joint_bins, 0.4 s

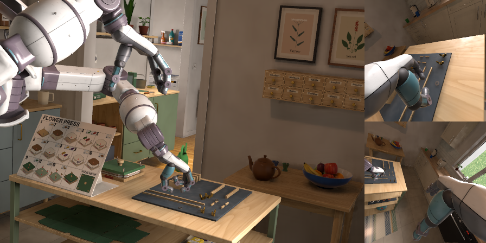R joints 96 105 -40 124 -79 88 -157, 393 -514 532, 1 -1 -100, 100 0 1, 119, tips 21 -14 152, 30 130 154, 6 130 155. L joints 104 19 -111 103 45 -70 98, 687 -92 65, 0 0 -100, -100 2 0, 14, tips 24 -33 134, 26 -82 136, 9 -54 93. Torso joints 532. Base. Camera 69 -1783 687, 34 92 -18, 94 -33 8

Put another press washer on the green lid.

128 128 128 128 128 128 128 255 128 128 128 128 128 128 128 128 128 118 118 125 113 120 137 125 32 128 128 128 128 128 128 128 128 128 128 128 128 128
